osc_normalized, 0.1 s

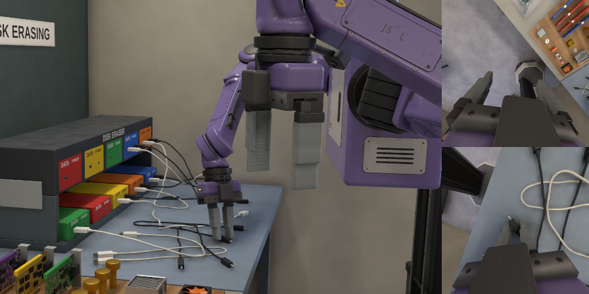R 358 -119 877, -13 24 -96, 88 48 0, 22. L 257 523 1161, 0 0 -100, 48 -88 0, 94. Base. Camera 281 1201 1292, 7 -99 -16, -100 -7 2

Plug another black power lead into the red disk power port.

[0.000, 0.000, 0.000, 0.000, 0.001, 0.007, 0.54, 0.000, 0.000, 0.000, 0.000, 0.000, 0.000, -1.00, 0.000, 0.000, 0.000]
